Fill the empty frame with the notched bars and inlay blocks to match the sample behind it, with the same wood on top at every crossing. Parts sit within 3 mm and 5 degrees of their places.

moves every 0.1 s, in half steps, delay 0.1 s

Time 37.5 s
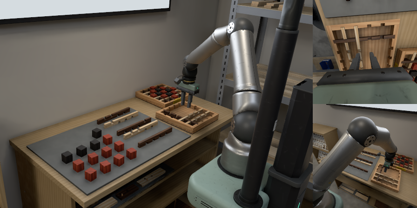C524 R538662611500600500425500566029e575554546

R394474491
R392480493500500500503
R391486492
R391490492500498500500
R392492490
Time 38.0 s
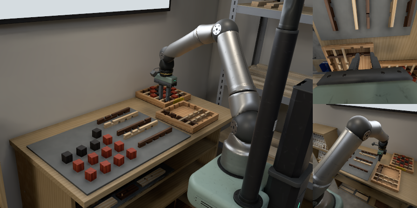C524 R508656609501600500424501565032e559558548

R392496490
R391500492
R391504492500498503500
R391508492
R392512490
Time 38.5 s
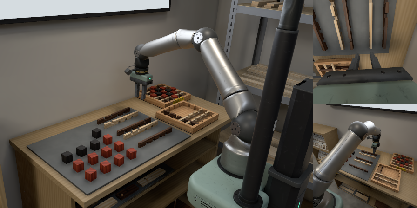C524 R481656607500600500423500564032e545567550

R399518491
R411524494
R429532494
R447538495500498500500
R473540500
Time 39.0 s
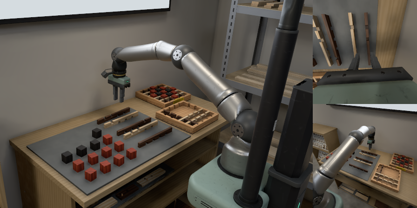C524 R455662604500600499423500564032e524589550

R492540500
R500528500501500501500
R500518500
hold
hold
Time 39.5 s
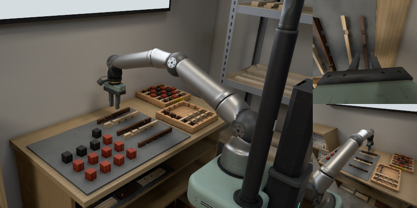C524 R452670604500600500423500563032e523593550

hold
R500520500
R500540500
R500550500
R500544500
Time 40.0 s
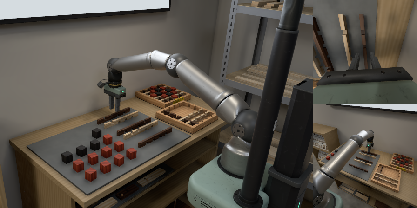C524 R452674604500600500423500563032e522594551

R501536499
R500522500
R500510500
hold
hold
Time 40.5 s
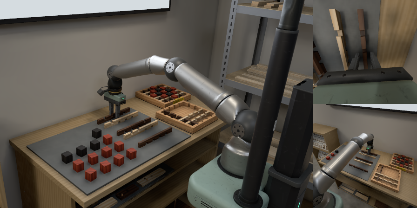C524 R452683604500600500423500563032e522598552

R500500500500500500468
hold
hold
hold
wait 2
R500482500
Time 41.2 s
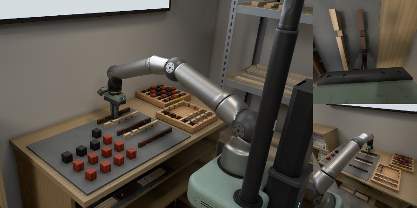C524 R452683604500600500423500563011e522598552

R500464500
R503446500500504500500
R507438501500510500500
R528442502500522500500
R548450504500532500500
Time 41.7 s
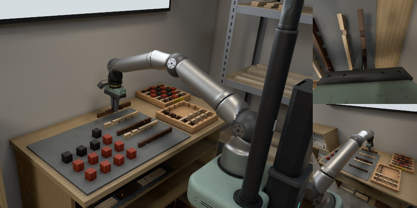C524 R454670604500600500426500568011e525589550

R564460507499536499500
R571472506499536499500
R575480507500536500500
R577482506500536500500
R577486506499536499500
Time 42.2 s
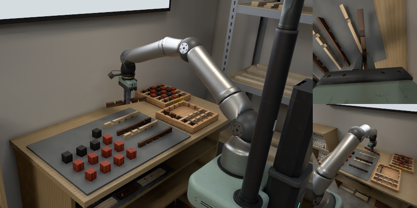C524 R472662606499600500453499588011e538572549

R575490507499536499500e548460495
R577492508500534500500
R578492507500534500500
R577494506500536500500
R578498507499536499500
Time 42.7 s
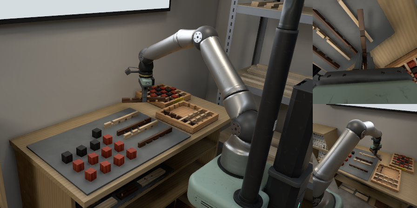C524 R493659608500600500486500599011e550561546

R578500507499536499500
R578500507500536500500
R577502506500536500500
R578504507500536500500
R575506507500536500500
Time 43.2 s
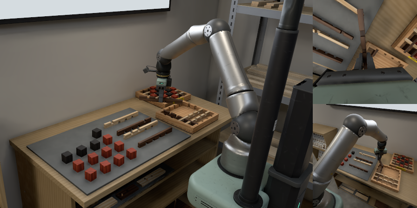C524 R515660609500600500520500598011e558555544

R577508506499536499500
R575512507499536499500
R574514506500534500500
R568518506501532499500
R558524505500530500500
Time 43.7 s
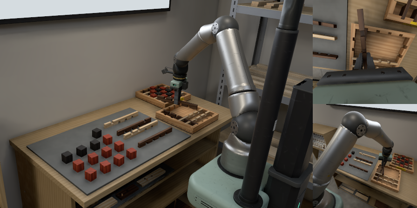C524 R536663611500600500552500586011e565552543

R544530505500526500500
R530532503500520500500
R513534501
R503534500500504500500
R500526500
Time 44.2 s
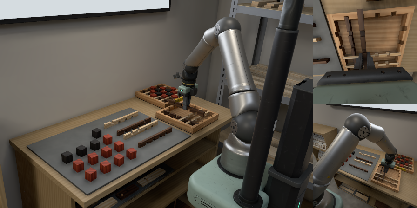C524 R544671612500600500566500575011e566555546

R499516499
R500508500
R500502500
hold
hold
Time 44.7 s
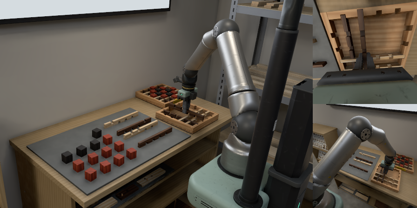C524 R544675612500600500567500575011e565556547

R500502500
R500504500
R500506500
R500508500
R500514500
R500516500
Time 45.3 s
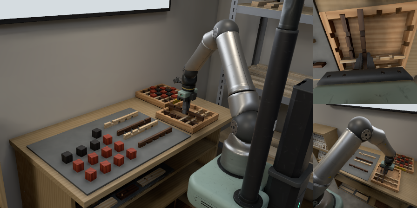C524 R544676612500600500567500575011e565557548

R500518500
R499520499
R500518500
R500512500
R500506500
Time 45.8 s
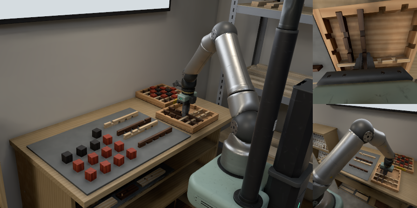C524 R544681612500600500566500575011e564560550

hold
hold
R500500500500500500515
hold
hold
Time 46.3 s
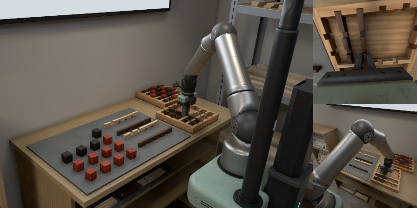C524 R544682612500600500566500575026e564560550

hold
R500498500
R500484500
R500466500500498500500
R499452499500490500500
R493446496500482500500
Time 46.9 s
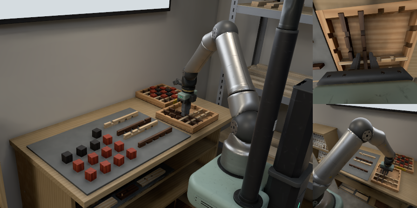C524 R544677612500600500565500576026e565558549

R484446488500474500500
R474448481500466500503
R465454473500464500500
R456462468500464500500
R452470464499462499500
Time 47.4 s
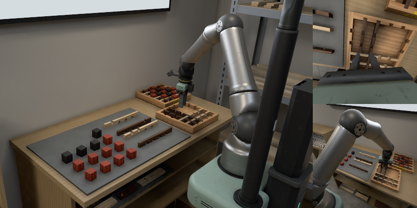C524 R537663607500600500541500591029e567550541

R450474462500462500500
R448480462500464500500
R449482461500464500503
R449488461500462500500
R446490461500462500500
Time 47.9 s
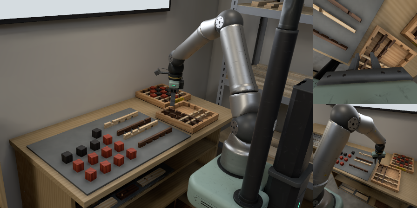C524 R522656595500600501503499600032e564546534

R446494461499464499500
R447496460499464499500
R446498458499464501500
R445500460499464501500
R446504461500464500500
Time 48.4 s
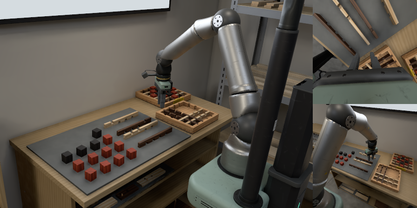C524 R509655585500600500472500596032e560545532

R446508461500464500500
R447512460500464500500
R449514461500464500500
R453518465500466500500
R461524472501468501500
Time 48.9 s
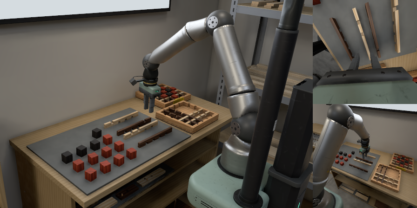C524 R494658575501600500441500580032e555547532

R472530480501472501500
R482532487499478501500
R490536493499488501500
R497534497
R500526500
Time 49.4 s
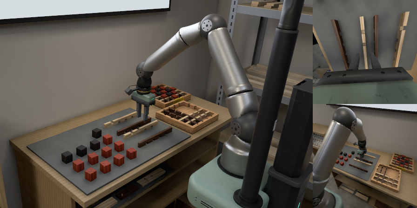C524 R488668570500600500426500567032e549552536

R501516501
R500508500
hold
hold
hold
R501520501
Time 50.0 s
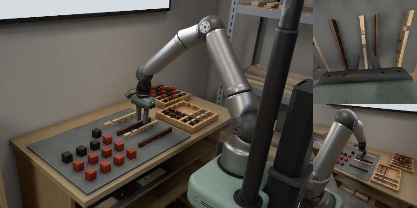C524 R488670571500600500426500567032e549553537

R501540501
R500548500
R499544499
R500534500
R500524500
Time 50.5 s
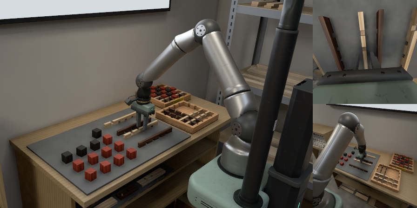C524 R488679571500600500426500567032e545557540

hold
R500504500
hold
R500500500500500500468
hold
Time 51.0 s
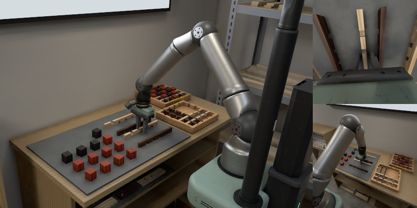C524 R488683571500600500426500567030e544559541

hold
hold
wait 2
R500482500
R500462500
R503446500500510500500
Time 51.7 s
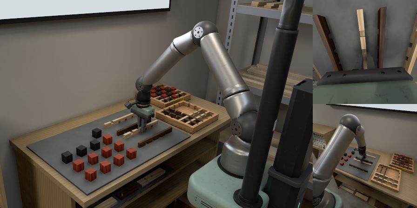C524 R488680571499600500426500567011e546557540

R504442504499522499500
R513446512499540499500
R523454522500556500500
R532464530500562500500
R537472534500562500500
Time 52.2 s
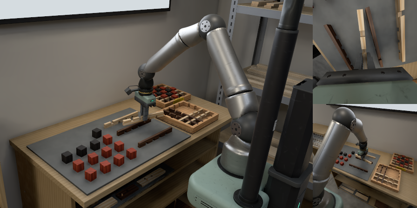C524 R492666574500600500454500589011e550550533

R540480537500562500500
R541484535500564500500
R541486538500564500500
R543488539500562500500
R544492538499562499500
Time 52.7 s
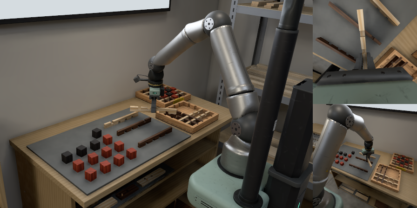C524 R503661584499600500513500599011e553547532

R544492538499564499500
R543494539501562499500
R543496539501562499500
R544498538500562500500
R544500538500564500500
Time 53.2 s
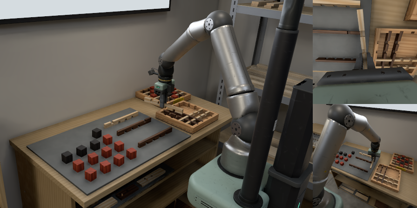C524 R515659595500600500567500574011e554548533

R543500539500564500500
R543502539500562500500
R544504538500562500500
R544504538501562499500
R543508539501562499500e505512518
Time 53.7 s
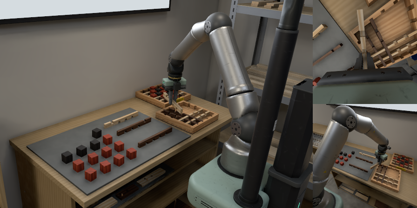C524 R528660605500600500597500523011e554550536

R541508538501564501500e505516521
R542512537500564500500
R540516537500562500500
R537520534500558500500
R534522528500554500500
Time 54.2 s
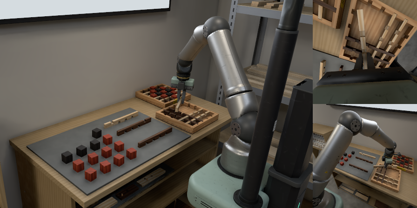C524 R539663616500600500593500463011e554555542

R523526522503546500500
R515530514503538500500
R507534507500524500500
R503534503
R500528500500502500500
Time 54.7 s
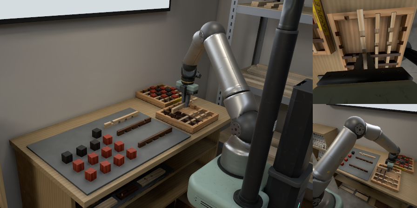C524 R544671620500600500575500434011e552561547

R499516499
R499508499
hold
hold
hold
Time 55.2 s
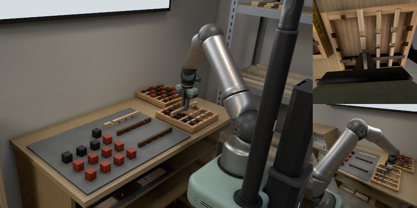C524 R544675620500600500575500434011e551562548

R501502501
R501504501
R500506500
R500508500
R500514500
R500516500
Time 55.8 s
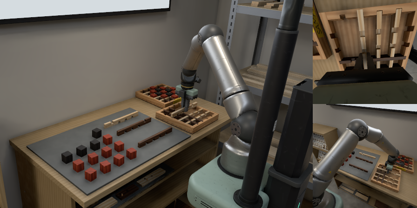C524 R544677620500600500575500434011e551563549

R500518500
R500518500
R500518500
R500514500
R500508500
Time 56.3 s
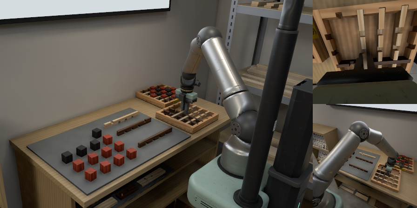C524 R544681620500600500575500434011e551565550

hold
hold
R500500500500500500515
hold
hold
hold
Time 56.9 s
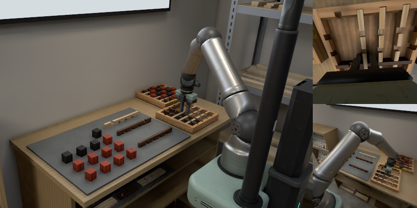C524 R544682620500600500575500434026e551565551

R500496500
R500480500
R499462499
R491442495
R481430488500500500503
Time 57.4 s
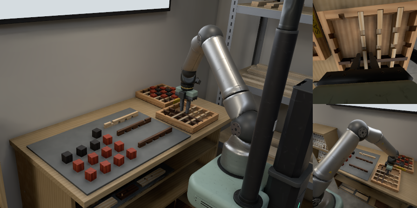C524 R543676620500600500575500434026e551563549

R458428472
R436436457
R420450448
R414462442
R408474440
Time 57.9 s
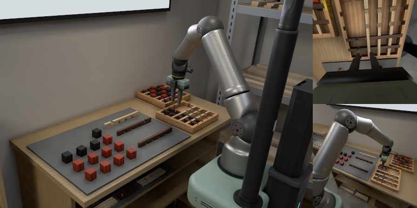C524 R525658608500600501575500434029e546552533

R407482439499502501503
R407490441
R407494441
R406502440
R408508440
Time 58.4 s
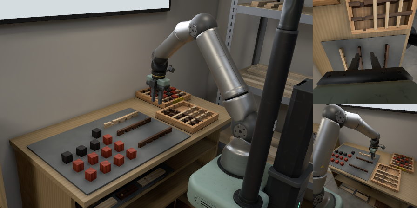C524 R502655593500600500574500433032e539550525

R416516444
R423524451500502500500
R439534460
R456542471
R478542485
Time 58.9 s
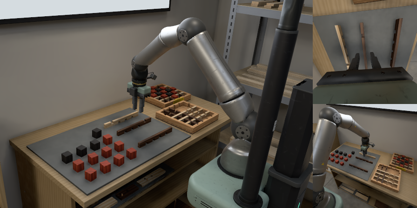C524 R481663579500600500574500432032e527554519

R493540496
R500530500
R500518500
hold
hold
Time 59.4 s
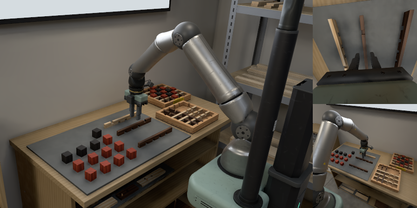C524 R480670578500600500574500432032e525557521

hold
R501520501
R501540501500498500500
R500550500
R500546500
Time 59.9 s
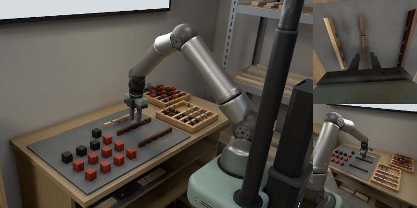C524 R480677579500600500574500433032e523561523

R501536499
R500522500
R499510499
hold
hold
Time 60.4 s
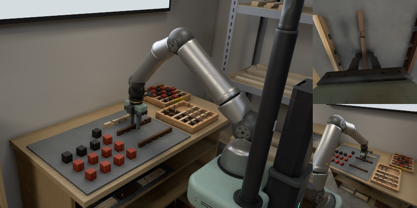C524 R480683578500600500574500433032e521563525

R500500500500500500468
hold
hold
hold
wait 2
R500480500
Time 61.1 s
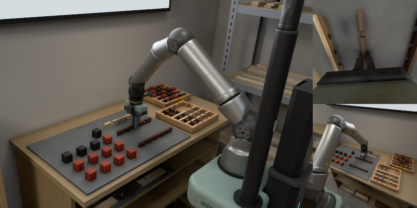C524 R480683578500600500574500433011e521563525

R500460500
R501444501500494500500
R509438505500486500500
R526440516499476499500
R545452525499468499500
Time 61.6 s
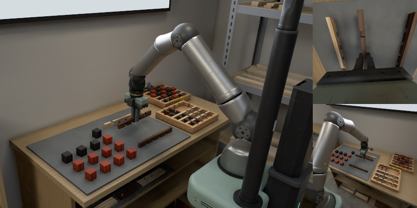C524 R481672579499600500578501437011e525558522

R554464533500464500500
R561472534500462500500
R564480537500462500500
R564484537500462500500
R562486539500462500500
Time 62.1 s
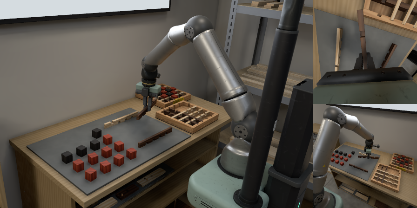C524 R497662588500600500595500470011e539551527

R564490540500462500500
R565494538501464499500
R565496538501464499500
R565498538500462500500
R565500538499462499500
